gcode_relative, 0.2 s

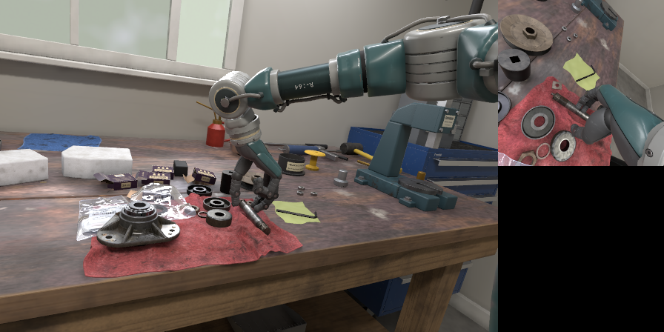R 630 -131 900, 2 19 -98, -9 -98 -19, 31, tips 15 24 124, 24 70 125, 6 70 126, -10 40 66, -22 39 59. Camera 88 181 1147, 84 -47 -26, -45 -88 15

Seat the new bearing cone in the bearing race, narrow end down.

G91 G1 X0.3 Y-0.1 Z-4.2 A0.0 B0.0 C0.0 S31.6
